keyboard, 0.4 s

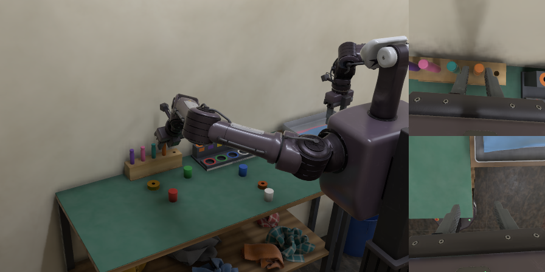R 536 847 1685, 0 100 0, 82 0 58, 60. L -116 933 1596, -29 82 49, 86 0 51, 28. Base. Camera 1038, 2 49 87, 100 -4 0

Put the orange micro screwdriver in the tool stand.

L> a7 f20 w11
